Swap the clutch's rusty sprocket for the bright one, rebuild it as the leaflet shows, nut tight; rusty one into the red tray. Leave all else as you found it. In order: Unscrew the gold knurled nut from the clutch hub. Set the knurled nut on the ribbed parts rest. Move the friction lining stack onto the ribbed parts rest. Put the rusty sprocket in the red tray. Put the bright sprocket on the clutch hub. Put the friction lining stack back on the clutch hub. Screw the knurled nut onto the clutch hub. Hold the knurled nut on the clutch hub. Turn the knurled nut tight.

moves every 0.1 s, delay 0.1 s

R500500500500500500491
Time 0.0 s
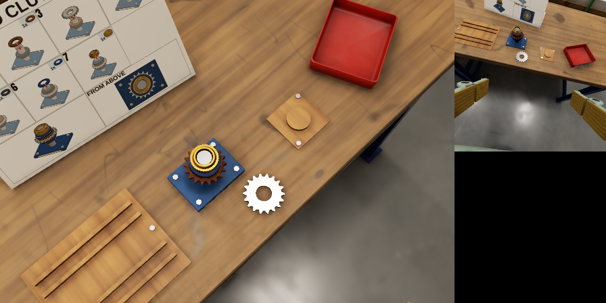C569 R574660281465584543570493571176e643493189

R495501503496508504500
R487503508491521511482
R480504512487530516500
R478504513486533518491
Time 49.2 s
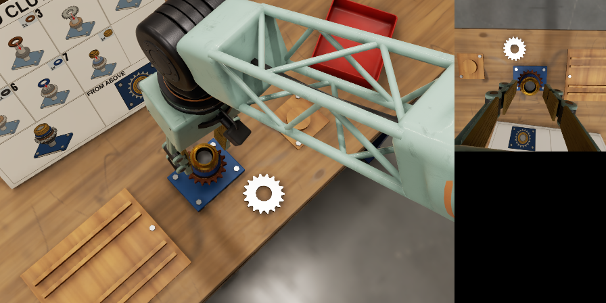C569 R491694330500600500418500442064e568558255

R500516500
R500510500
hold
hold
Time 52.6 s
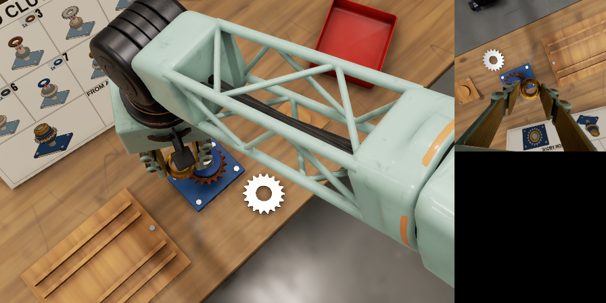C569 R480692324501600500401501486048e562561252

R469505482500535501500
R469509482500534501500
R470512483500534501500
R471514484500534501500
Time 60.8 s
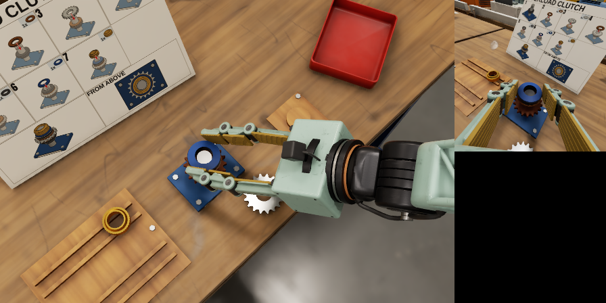C569 R494698329422555529535500594058e590547263

R496484494500499500500
R493487487500498500500
R487491478500498501500
R482495469500497501500
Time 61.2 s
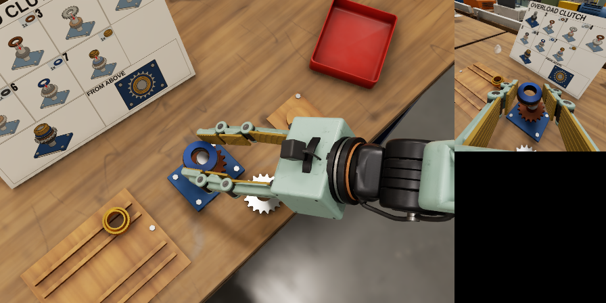C569 R492692325421555528533500594058e592542258

R478499462500496500500
R477503459500494500500
R476509459500494500500
R477514460499494500500
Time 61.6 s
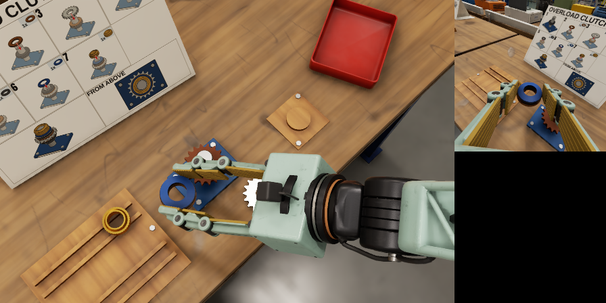C569 R482693309420555523528499596058e586540251

R478519461499495501500
R480524464499495501500
R484532470500495501500
R487537477500494500500
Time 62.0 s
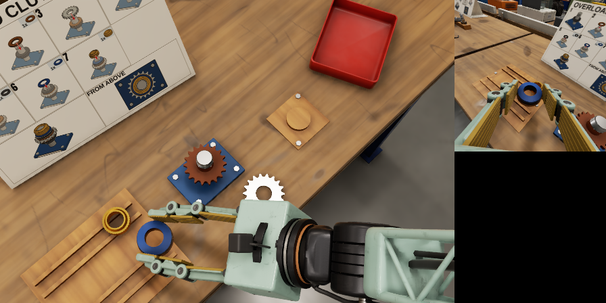C569 R473702293418555518521500598058e575545247

R492536486500495500500
R496531493499496500500
R500522497
R501514499
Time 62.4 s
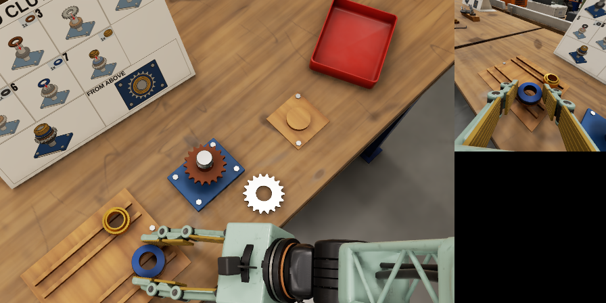C569 R470716287417555513515500599058e566556252

R501508500
R500506500
hold
hold
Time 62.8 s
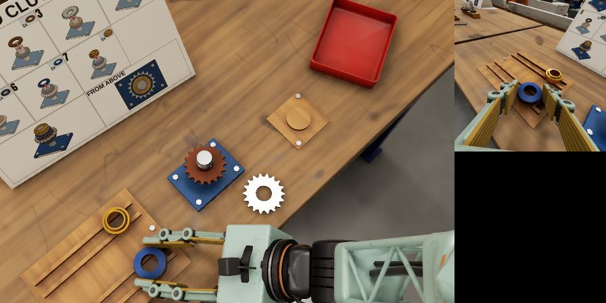C569 R470720287417555512515500599058e565560254

R500501500500500500516
hold
hold
hold
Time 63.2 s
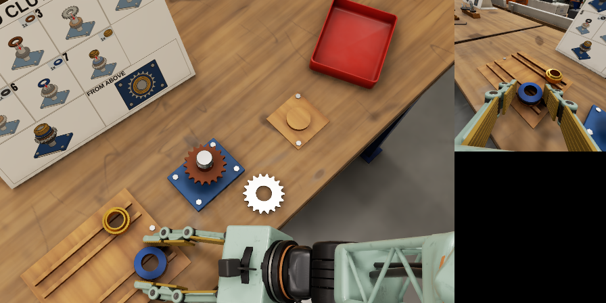C569 R470720287417555512515500599071e564561254

hold
hold
R500494500
R500489500
R501485500
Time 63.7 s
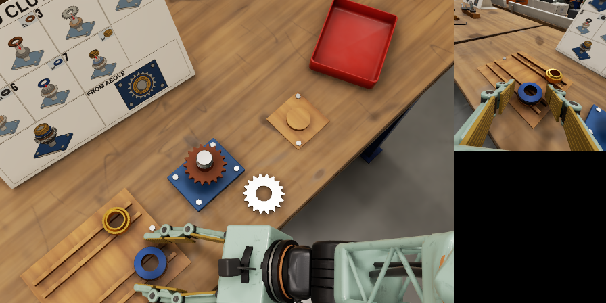C569 R470720287417555512515500599074e565560254

R501485501500500500505
R502476504
R505466509500500499511
R511463520
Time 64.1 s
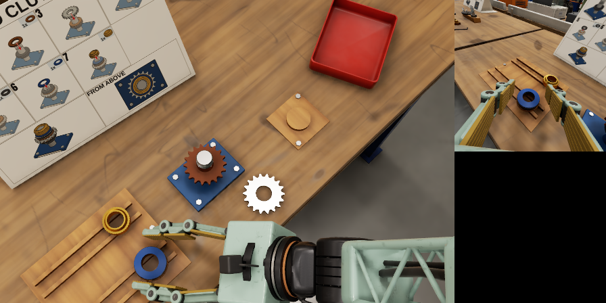C569 R470712288417554513515500599075e568554251

R517466531499499499506
R521474539499498499500
R523480543500499499503
R524487546500499499500
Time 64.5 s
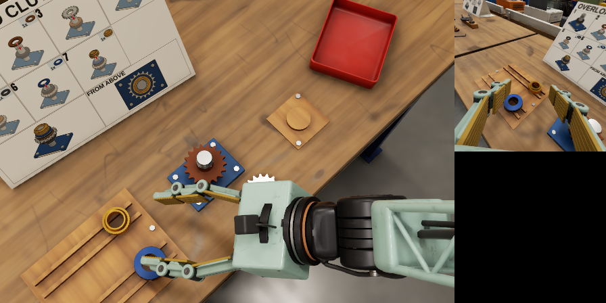C569 R477697300418556512514500599091e581544252

R525492546
R525498546
R523502542500500500500
R518507533
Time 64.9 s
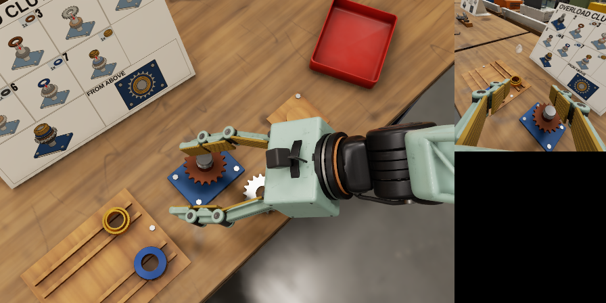C569 R487694317418557510513500599094e592544261

R512511522
R505520511501501499500
R501526504
R500524500
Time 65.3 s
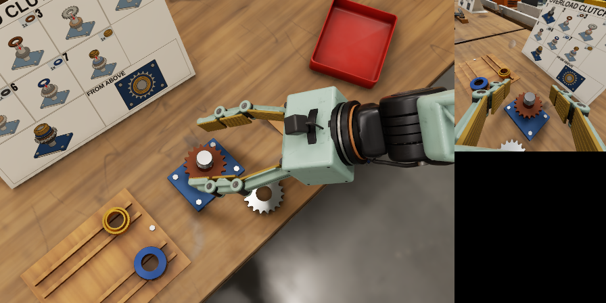C569 R494699330419557509512501599094e595550269

R501520499
R500513499
R500509499
hold
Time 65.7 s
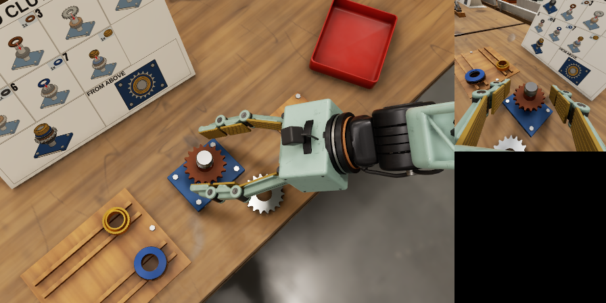C569 R494707330419557510513500599094e593555273

R500501500
R500499500500500500500
hold
R500500500500500500460
R500500500500500500460
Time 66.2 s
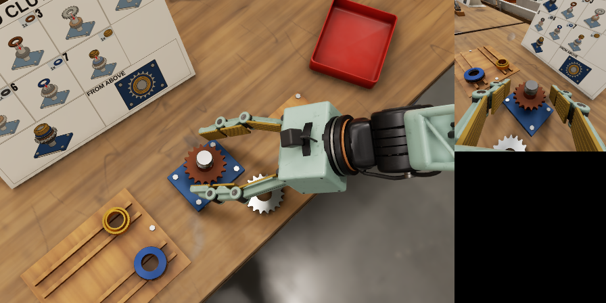C569 R494709330419557511513500599094e592556273

R500500500500500500460
R500500500500500500460
R500500500500500500490
R500500500500500500490
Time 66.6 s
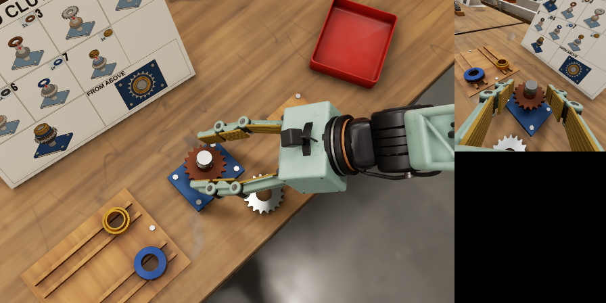C569 R494709330419557511513500599077e592556273

R500500500500500500490
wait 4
R500491500
R500482500
R500476499
R499477500
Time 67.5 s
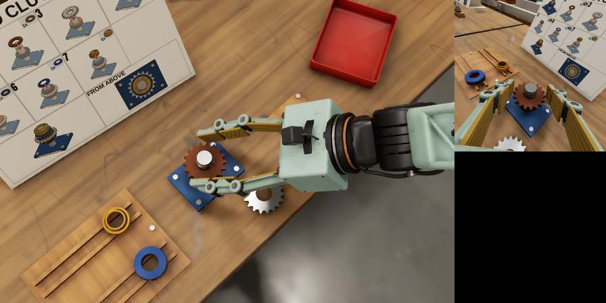C569 R494705330419557511513500599077e593554272

R500477500
R501477501
R507481508500501500500
R516486516500503500500
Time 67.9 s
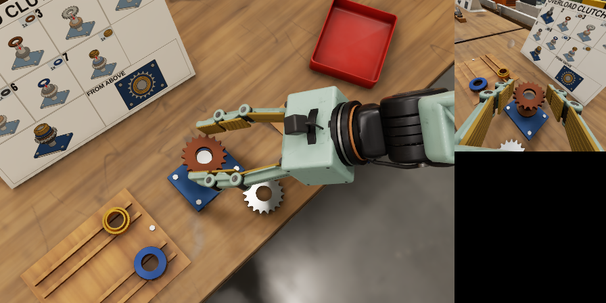C569 R494695330419558511513500599077e596547267

R527491527500506501500
R535494535500508501500
R539497539500508501500
R540498540500509500500
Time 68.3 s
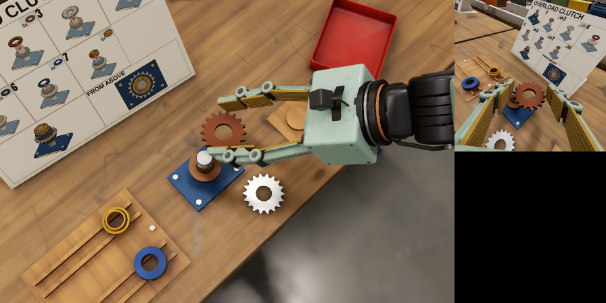C569 R504691340420557517521500598077e604544268

R540499540500509500500
R540500540500510500500
R540502540501510499500
R540503540501510499500
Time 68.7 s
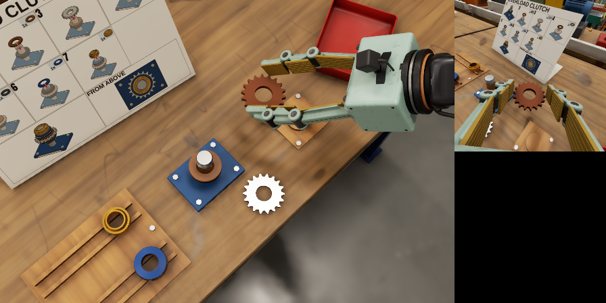C569 R522691357422557526533501595077e614545274

R541504540501510499500
R540506540501510500500
R539508539501509500500
R540509539501510499500
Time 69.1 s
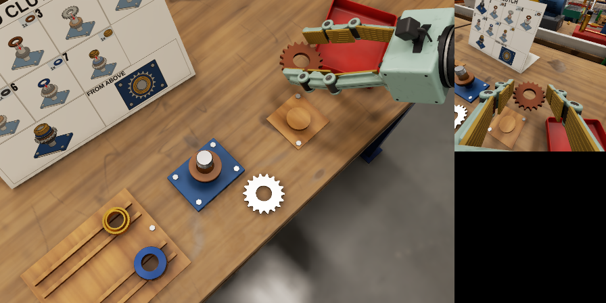C569 R539693375426557536545501590077e623547280

R540511540500510499500
R538514539501510500500
R536520537501510500500
R532524532501510500500
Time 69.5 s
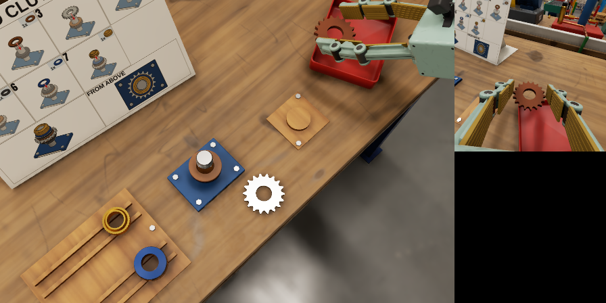C569 R556698391432558545555501583077e631553287

R523526522501508499500
R512524513501506499500
R504515504501504499500
R501504500
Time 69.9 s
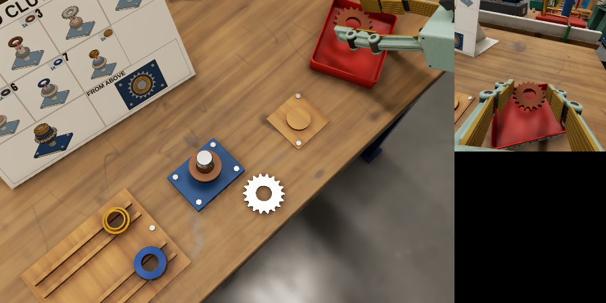C569 R567708402436557551563501577077e634561294

hold
hold
hold
hold
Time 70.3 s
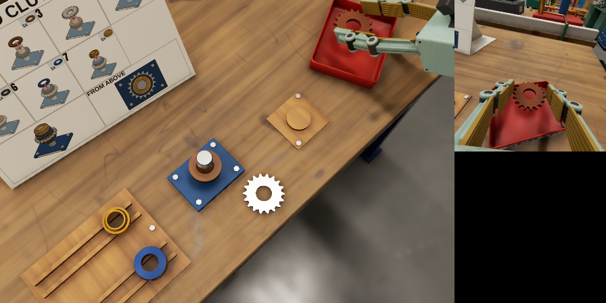C569 R567709402438558553565500576077e634562294

R500511502
R501523503
R500528503
R501524500
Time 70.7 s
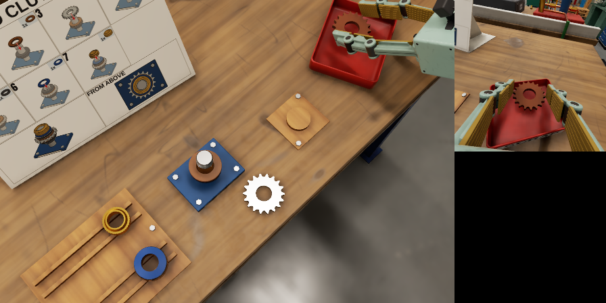C569 R567714402438558552564500576077e633565296

R501517499
R500510500
R500504499
hold
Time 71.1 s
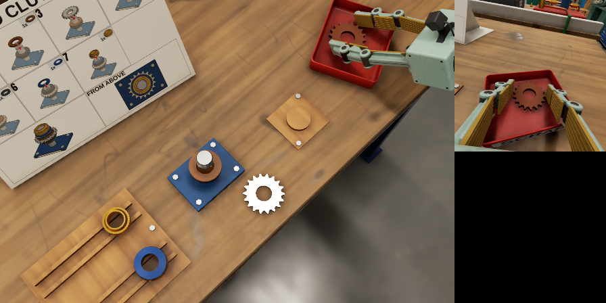C569 R567722403437557553565500576077e633571300

hold
R500500500500500500510
R500500500500500500509
hold
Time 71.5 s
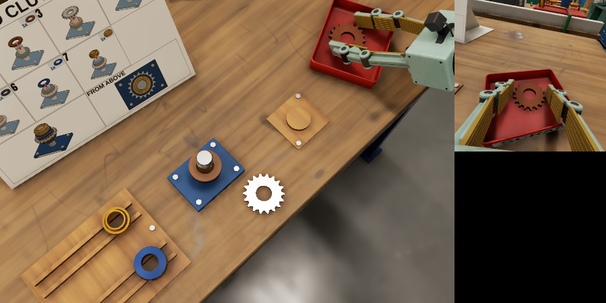C569 R567722402438557553565500576077e632571300

hold
hold
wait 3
R500491500
R500482500
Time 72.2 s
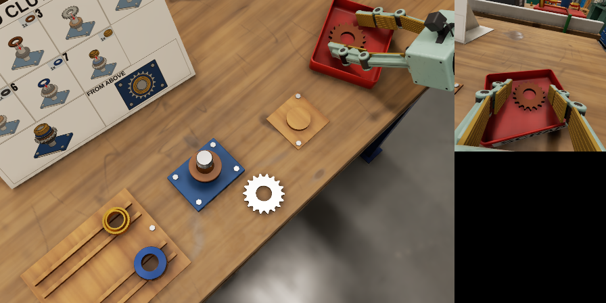C569 R567722402438557553565500576086e633571300

R500474500
R499473499
R495479491500498500500
R489485480500496500500
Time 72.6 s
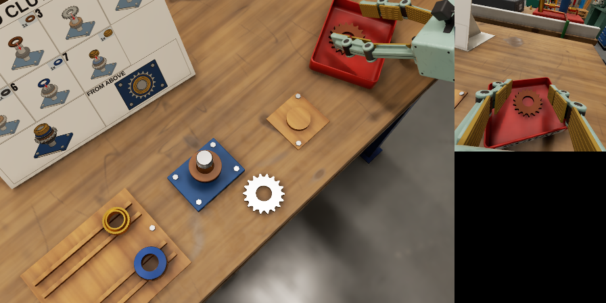C569 R567713402438557553565500576086e633564296

R481492468500494500500
R476493458500492500503
R473495453500491501500
R472497451499491501504
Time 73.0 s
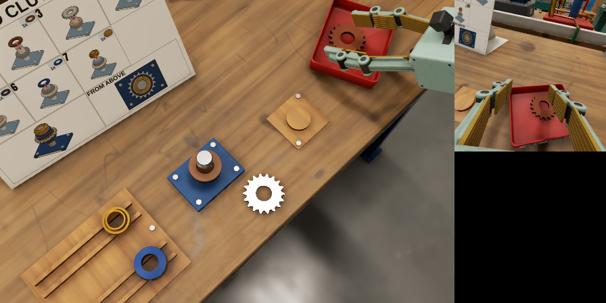C569 R560708390434557549559499581086e630558290

R471498450499490501500
R472500449499490501500
R472501450499489501500
R471501450499489501500
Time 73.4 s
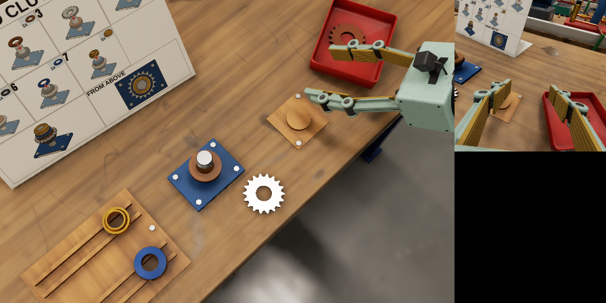C569 R548707368428557541549499587090e624553285

R471501450499489501500
R472503450499489501500
R472504450499489501500
R472505450499490501500
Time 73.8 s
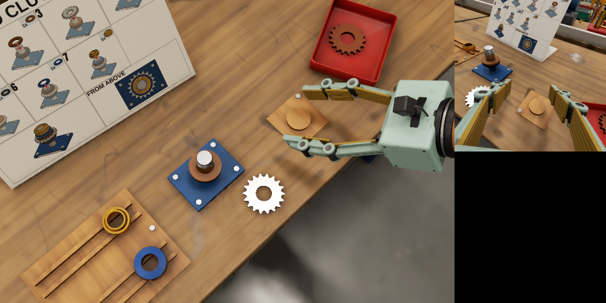C569 R536707347423556531537499593090e617550280

R472507451499490501500
R474509454499490501500
R480512464499491501500
R486512476499493501500
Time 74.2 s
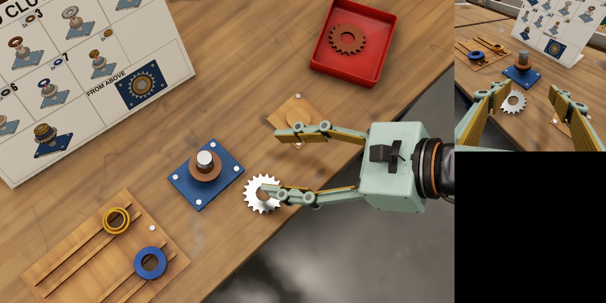C569 R525710327420556522525499597090e608550276

R494509488
R498503496
hold
hold
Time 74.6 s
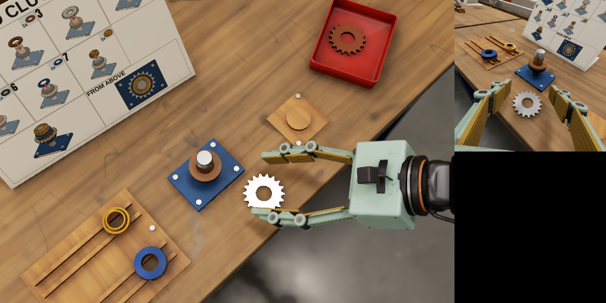C569 R521713320419556517520499598090e604553277

R500511500499499500497
R500521499
R499523500
R500518500
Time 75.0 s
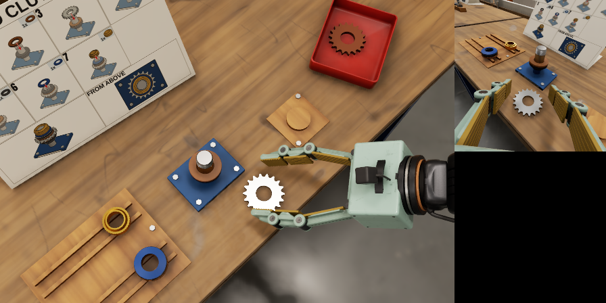C569 R521718320418556515519501598087e603556279

R501512500
R500509500
R500503500
hold
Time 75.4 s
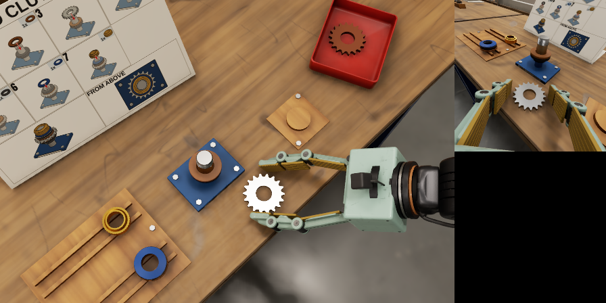C569 R521723320418555515519501598087e602562283

hold
R500500500500500500460
R500501500500500500460
R500500500500500500460
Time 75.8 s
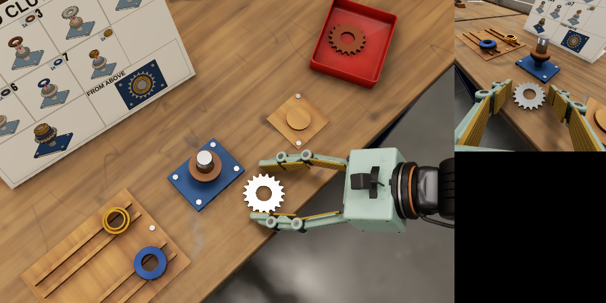C569 R521724320418556515519500598087e602562283

R500500500500500500460
R500500500500500500490
R500500500500500500490
R500500500500500500490
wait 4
R500493500
R500485500
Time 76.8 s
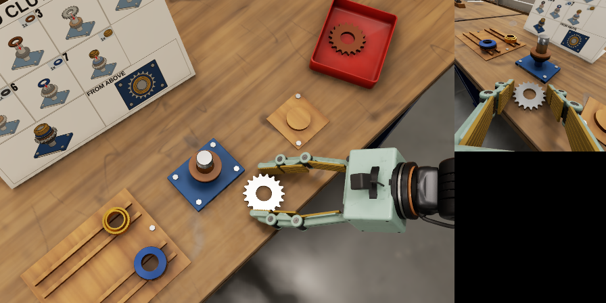C569 R521724320418555515519501598077e602562283

R499473500500502500500
R496463502500503500500
R489457504500504499500
R481455506500505499500
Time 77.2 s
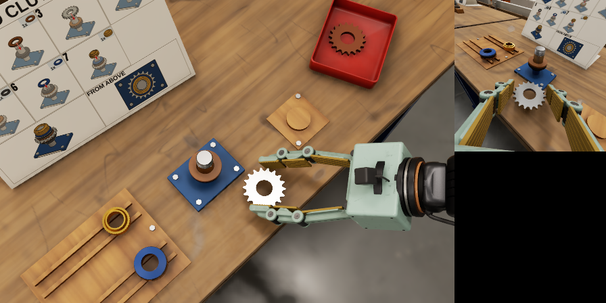C569 R520713320418555518522500598077e604553277

R470460509500505500500
R464467512501505501500
R458479514501506501500
R458489514501506501500
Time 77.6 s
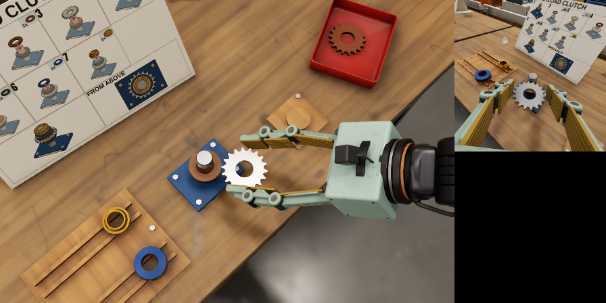C569 R508697324421556522528501596077e601541264

R467501511501505501500
R479508507
R490507503502502501500
hold
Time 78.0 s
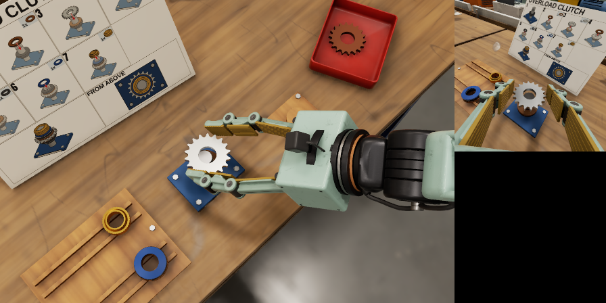C569 R494695329422556527533501594077e592543261

hold
hold
R499503500
R499506500
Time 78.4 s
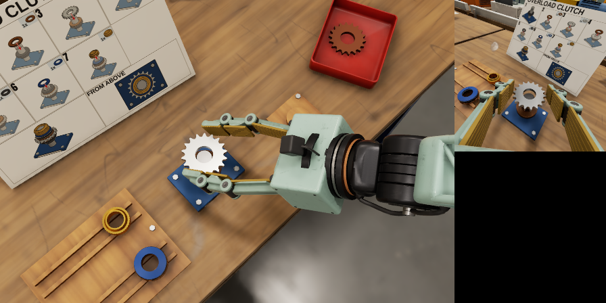C569 R493696329422556529534500594077e591544261

R499508501500500501500
R500508500
R501510500
R500513500
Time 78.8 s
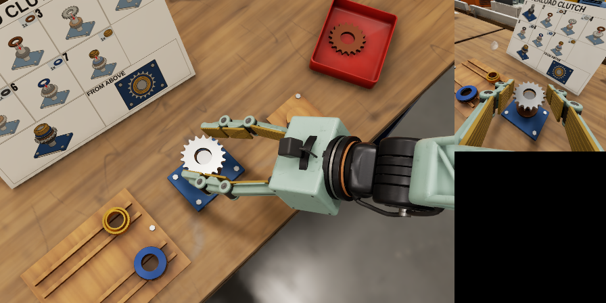C569 R493699330422555529534500594077e590547263

R499517500
R499516500
R499515500
R499513500
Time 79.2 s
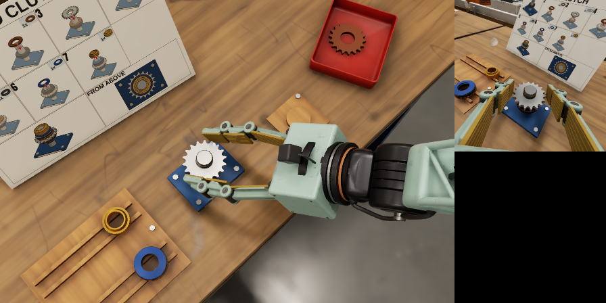C569 R493706329422555529534500594077e588551266

R499507500
hold
hold
R499501500500500500513
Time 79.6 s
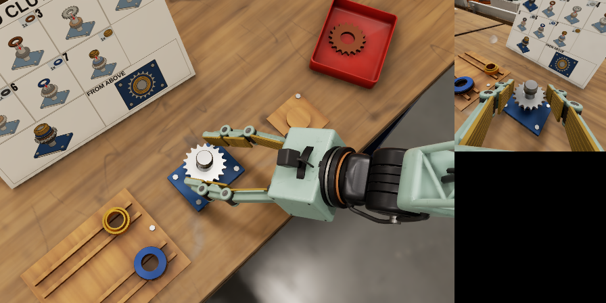C569 R493709330422555529534500594077e587554267

R499501500500500500500
hold
hold
hold
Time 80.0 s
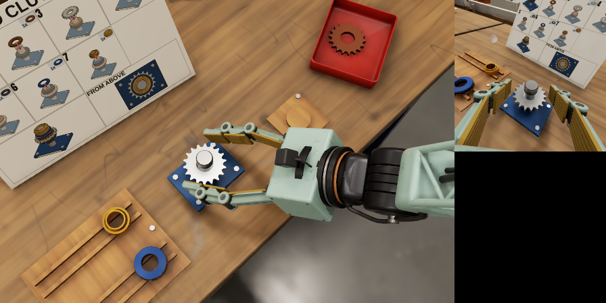C569 R493709329422555529534500594090e586554267

hold
R501490500
R500480500
R500472499
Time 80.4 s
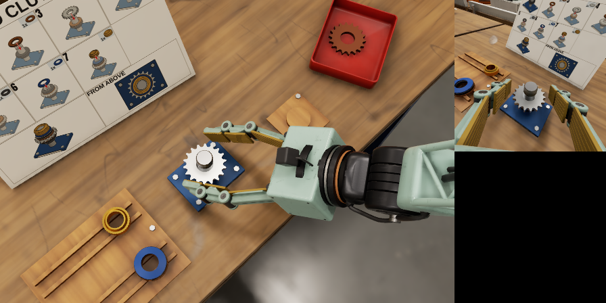C569 R493707330422555529535500594090e587553267

R499472499500500499497
R496476493500499500500
R492483483500497500493
R484491471500496500500
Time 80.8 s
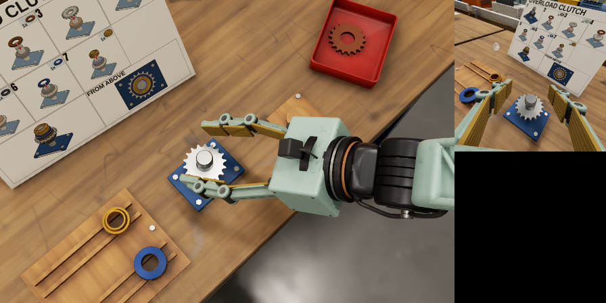C569 R492696327422555528534500594084e590545261

R478495460500495501496
R476500454500495501500
R475504453500494500497
R475508453499494500500
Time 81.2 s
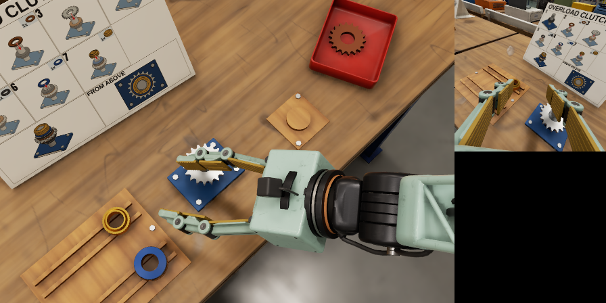C569 R483694310420555523527500596077e585541253

R476514455499494501500
R479522459500494501500
R482527465500493501500
R488528478499494501500
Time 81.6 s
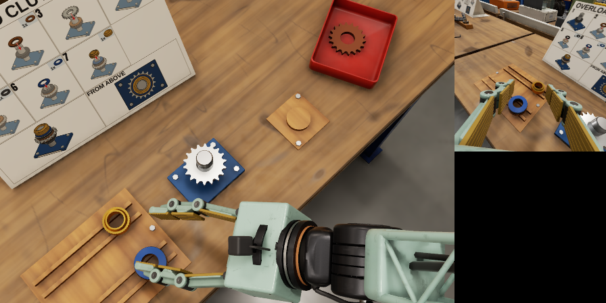C569 R473701292418555517520499598076e575544247

R495524490499496501500
R498514496
hold
hold
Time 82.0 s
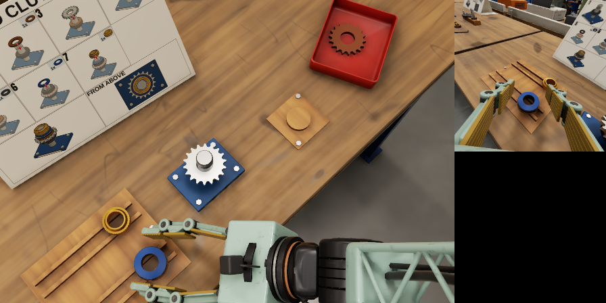C569 R470710287417554513515500599076e569552250

R501499501
hold
hold
R499510501500500500497
